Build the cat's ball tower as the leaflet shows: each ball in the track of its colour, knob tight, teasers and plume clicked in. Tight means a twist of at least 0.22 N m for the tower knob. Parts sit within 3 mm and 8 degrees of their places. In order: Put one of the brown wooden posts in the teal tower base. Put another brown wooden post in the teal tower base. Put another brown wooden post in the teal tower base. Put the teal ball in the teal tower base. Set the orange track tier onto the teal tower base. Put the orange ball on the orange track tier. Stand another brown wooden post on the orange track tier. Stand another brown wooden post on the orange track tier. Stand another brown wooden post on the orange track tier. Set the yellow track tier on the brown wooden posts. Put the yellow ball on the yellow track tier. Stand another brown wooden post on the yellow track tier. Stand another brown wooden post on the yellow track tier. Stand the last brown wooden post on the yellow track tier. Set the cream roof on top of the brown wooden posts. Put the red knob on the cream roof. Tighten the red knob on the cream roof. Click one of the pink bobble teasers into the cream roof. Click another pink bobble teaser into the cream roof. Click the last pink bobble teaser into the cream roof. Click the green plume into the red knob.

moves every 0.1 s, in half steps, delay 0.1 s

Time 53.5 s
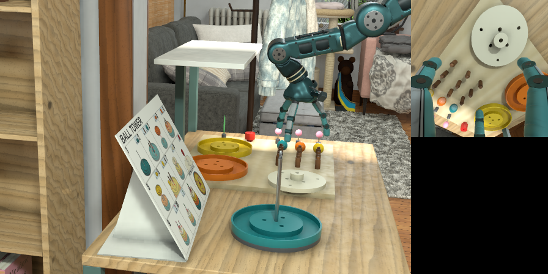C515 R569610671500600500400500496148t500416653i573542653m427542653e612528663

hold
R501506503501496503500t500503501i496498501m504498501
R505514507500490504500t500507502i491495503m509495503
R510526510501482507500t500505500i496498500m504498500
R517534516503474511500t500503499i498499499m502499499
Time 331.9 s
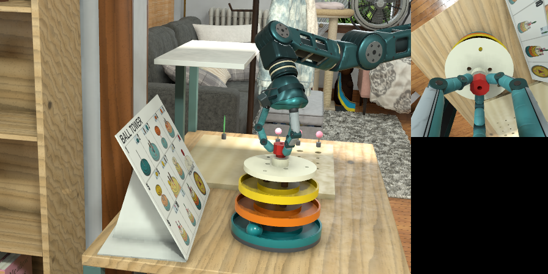C515 R544593570499600501464499593029t500477652i519511652m479512652e596544616

R500496500499576502500
R500496500499590502500
R502496501500602500500t500505498i493496497m507496497
R502496501500608500500t500501500i499500500m501500500
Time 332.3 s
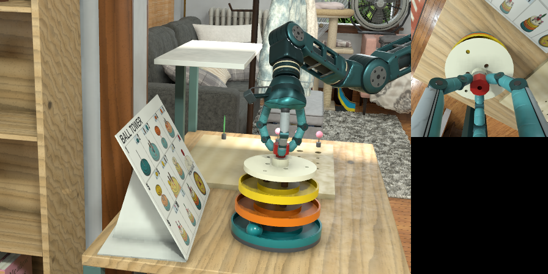C515 R544593570500600501515500599029t500477652i519511652m480512652e600560617

R500496500499570502500t500499500i501500500m499500500
R502498501499490502500t500498500i501501500m499501500
R502500501502422501500t500498500i501501500m498501500
R499500502503394499500t500497500i502501500m498501500
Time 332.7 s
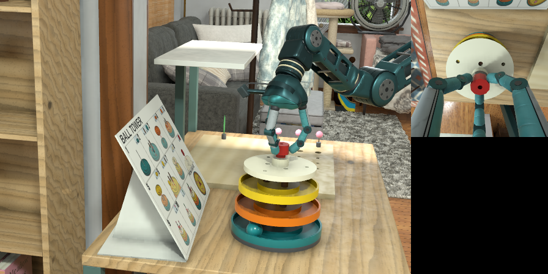C515 R544592570499600500554500584033t500476652i522512652m478513652e604565615

R498500499501398498500t500499500i499500500m501500500
R501500498499416497500t500504499i494496498m506496498
R502500501498430499500t500509497i488493495m512493495
R500500500498440499500t500502500i499499500m499500500
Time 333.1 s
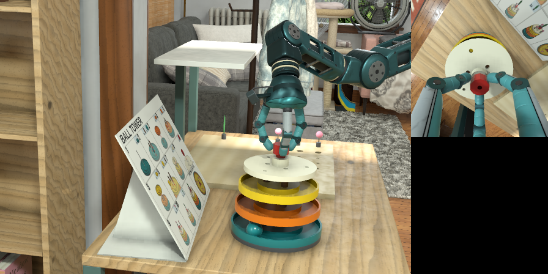C515 R544593570499600501488499599034t500474652i521512652m478513652e598553617

R500498500498462499500i497498499m502499499
R500498500500492500500t500504498i492495496m508496497
R500500500500528500500t500509496i486492493m514492494
R500500500500554500500t500506498i491495496m509495497
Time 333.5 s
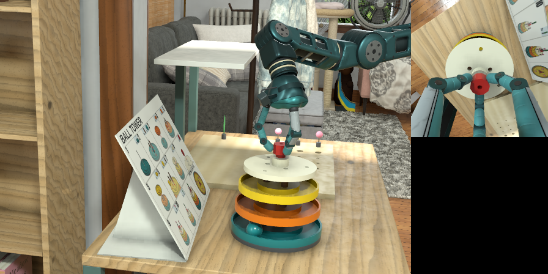C515 R544592570500600500462500593031t500476652i520512652m479512652e595543616

R500500500500570500500
R500500500500586500500i490495496m509495496
R500500500500600500500t500504498i492496497m507496497
R500500500499606502500t500501499i497499499m502499499
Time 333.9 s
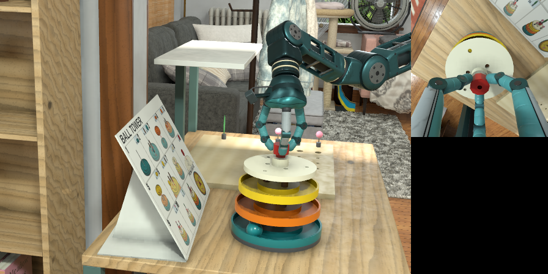C515 R544593570500600500508500600030t500477652i520511652m480512652e600558617

R500500500499594502500t500499500i501500500m499500500
R500500500500524500500t500499500i501501500m499501500
R502500501502446501500t500498500i502501500m498501500
R500500500502400501500t500497500m498501500
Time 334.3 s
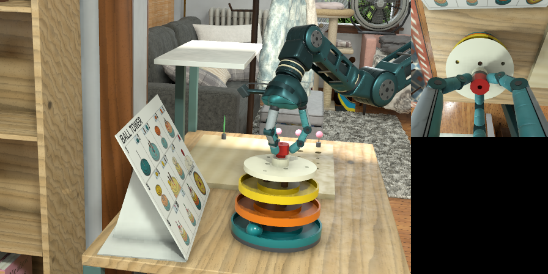C515 R544593570500600500558500581033t500475652i521512652m479512652e604565615

R499500502500394500500t500501501
R498498499498408499500t500500501i498499500m502499500
R500498500498424499500t500504499i493496498m507496498
R500500500501434498500t500508496i488493495m512493495
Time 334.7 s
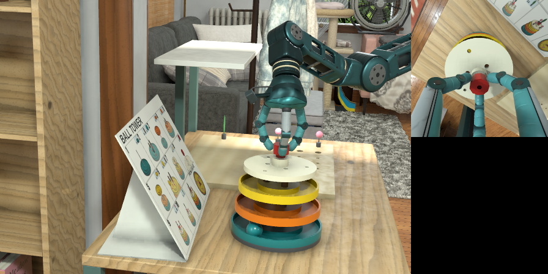C515 R544593570499600500493500600035t500474652i522513652m477513652e599555617

R500498500500454500500t500510496i487492494m514492494
R500498500t500505499i492495497m509495497
R500498500500514500500t500504499
R500498500500544500500t500505498i491495496m509495496
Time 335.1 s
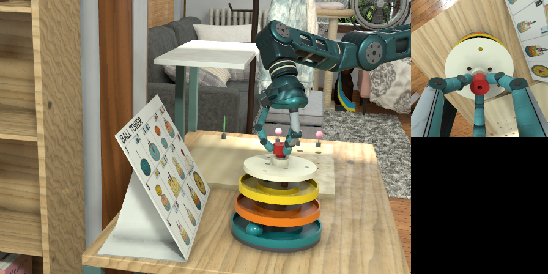C515 R544593570499600500462500592030t500477651i520511652m480512652e596544616

R500500500500564500500t500505498m508495496
R500500500500580500500
R500500500500594500500i492496497
R500500500499604502500t500502499i496498498m504498498
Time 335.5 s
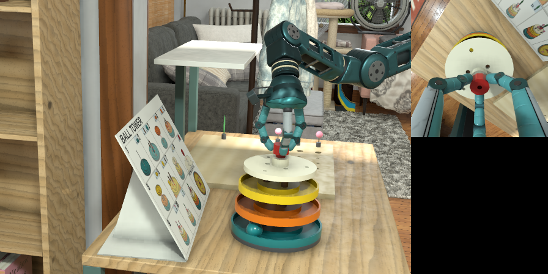C515 R544593570500600501501499600030t500477651i520511652m480512652e599556617

R500500500499608502500t500499500i500500501m500500501
R500498500499556502500i501501500m499500500
R500500500500474500500t500498500i501501500m499501500
R500500500503412499500t500498500i502501499m498501499
